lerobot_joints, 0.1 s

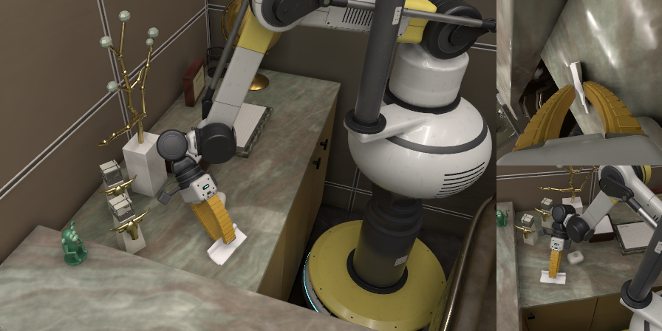R joints -79 78 158 34 112 -28, -7 519 21, -59 -26 -77, 70 31 -64, 16. Torso joints 103. Camera -666 731 862, 70 -29 -66, -38 -93 0
{"j1.pos": -78.9, "j2.pos": 77.6, "j3.pos": 157.5, "j4.pos": 34.4, "j5.pos": 111.6, "j6.pos": -28.4, "grip.pos": 15, "t1.pos": 103.4}

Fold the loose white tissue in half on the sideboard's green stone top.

{"j1.pos": -78.1, "j2.pos": 77.3, "j3.pos": 156.4, "j4.pos": 34.1, "j5.pos": 112.0, "j6.pos": -29.1, "grip.pos": 14, "t1.pos": 103.4}
